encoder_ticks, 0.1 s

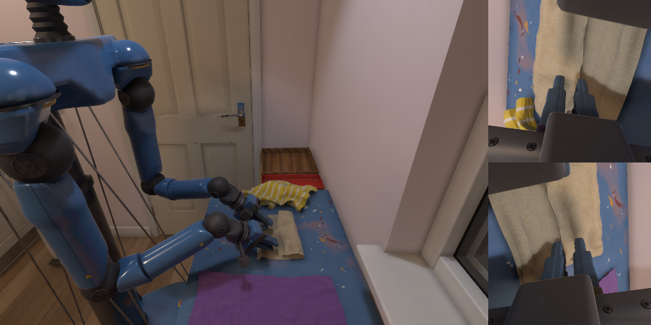R joints -27 -5 113 -3 -58 -74, 520 -7 859, 70 30 -65, 66 5 75, 14. L joints -22 -11 118 -14 -61 -65, 508 89 858, 74 -8 -66, -67 -5 -74, 14. Torso joints 645. Base. Camera 494 -612 1504, -7 87 -48, 100 6 -5
1744,1985,3331,2011,1393,1209,14,1792,1927,3393,1892,1354,1307,14,645,0,0,2048

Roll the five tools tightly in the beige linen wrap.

1745,1987,3332,2011,1390,1209,14,1792,1927,3395,1893,1351,1307,14,645,0,0,2048
